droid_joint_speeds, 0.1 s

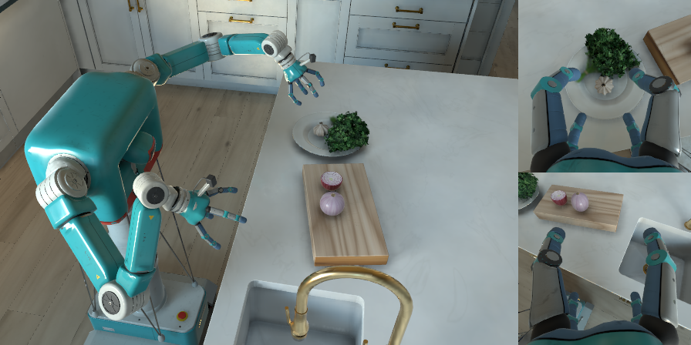R joints 42 40 6 133 58 -109 159, 461 -262 214, 69 32 -65, -12 -83 -55, 126, tips 0 -73 123, 72 0 124, 0 73 123, -73 0 123. L joints 59 72 -35 92 -105 71 -26, 605 402 177, 63 -12 -77, 40 -80 45, 90, tips 0 51 123, 51 0 123, 0 -51 123, -52 0 123. Torso joints 444. Camera 704 -1046 1105, -14 73 -67, 98 19 -1

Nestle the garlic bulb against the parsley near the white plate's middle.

done
